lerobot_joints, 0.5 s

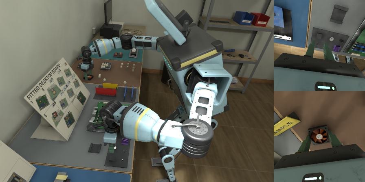R joints 110 35 -100 48 -84 77 -143, 648 -381 15, 0 0 -100, -41 -91 0, 57. L joints 116 66 -95 104 90 -86 -153, 482 375 96, -1 0 -100, -21 -98 0, 29. Torso joints 416. Base. Camera 492 896 764, -15 -81 -57, -99 14 7
{"right_j1.pos": 109.7, "right_j2.pos": 34.7, "right_j3.pos": -100.2, "right_j4.pos": 47.6, "right_j5.pos": -84.4, "right_j6.pos": 76.6, "right_j7.pos": -143.4, "right_grip.pos": 52, "left_j1.pos": 116.5, "left_j2.pos": 65.6, "left_j3.pos": -94.9, "left_j4.pos": 104.3, "left_j5.pos": 89.5, "left_j6.pos": -86.3, "left_j7.pos": -153.1, "left_grip.pos": 26, "t1.pos": 416.1, "forward.pos": 0.0, "left.pos": 0.0, "turn_left.pos": 0.0}

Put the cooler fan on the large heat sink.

{"right_j1.pos": 115.0, "right_j2.pos": 36.6, "right_j3.pos": -99.4, "right_j4.pos": 51.7, "right_j5.pos": -84.4, "right_j6.pos": 82.2, "right_j7.pos": -140.4, "right_grip.pos": 43, "left_j1.pos": 116.5, "left_j2.pos": 65.6, "left_j3.pos": -94.9, "left_j4.pos": 104.3, "left_j5.pos": 89.5, "left_j6.pos": -86.3, "left_j7.pos": -153.2, "left_grip.pos": 26, "t1.pos": 416.2, "forward.pos": -0.1, "left.pos": 0.1, "turn_left.pos": 0.0}
